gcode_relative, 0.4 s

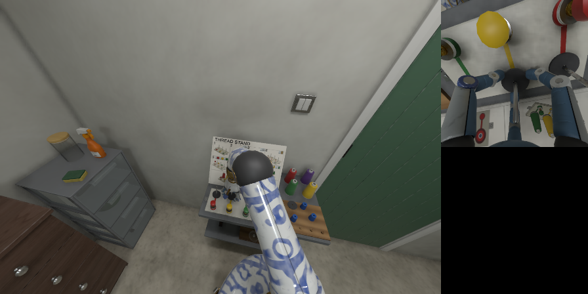R 481 253 33, -1 0 -100, 64 77 -1, 42, tips 0 -28 146, 26 15 146, -25 15 145. Base. Camera 21 177 785, 73 23 -65, 30 -95 0

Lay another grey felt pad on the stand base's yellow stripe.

G91 G1 X-0.3 Y-0.1 Z-5.9 A0.0 B0.0 C0.0 S27.5
M100 (thumb) 0.0 -3.1 1.1
M100 (index) 4.2 2.4 1.2
M100 (middle) -3.7 1.5 2.0
